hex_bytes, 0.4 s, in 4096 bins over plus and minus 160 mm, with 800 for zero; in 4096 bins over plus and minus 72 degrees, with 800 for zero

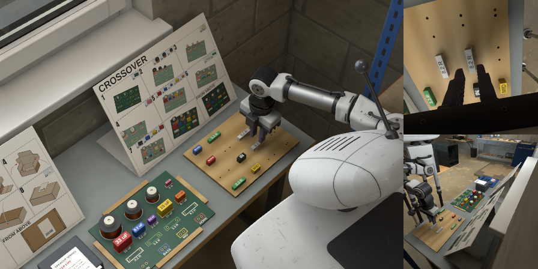R 163 1344 1093, 0 100 1, 72 1 -69, 21. Base. Camera 2180, 0 77 63, 100 0 0

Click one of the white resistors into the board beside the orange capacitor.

83680B8CB7FC7FA823CFA800800800
